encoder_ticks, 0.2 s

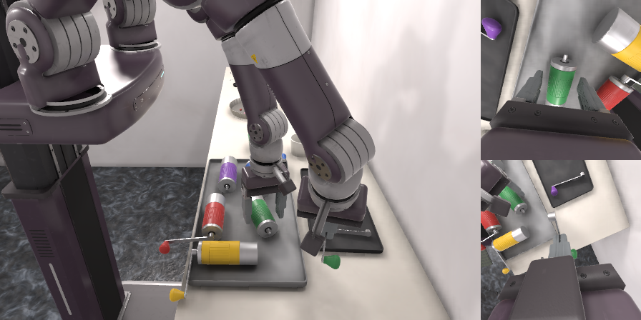R joints 24 40 44 59 35 46 -126, 500 -285 162, 11 40 -91, 97 -26 0, 1. L joints -42 63 27 64 0 27 149, 397 -110 48, -1 1 -100, -96 -29 1, 68. Torso joints 841. Base. Camera 372 -751 576, -4 86 -51, 100 4 -1
2321,2509,2552,2718,2445,2568,615,1,1575,2769,2353,2773,2049,2351,3738,68,841,0,0,2048

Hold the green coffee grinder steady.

2321,2508,2552,2719,2445,2568,615,0,1576,2808,2349,2745,2049,2340,3738,68,841,0,0,2048
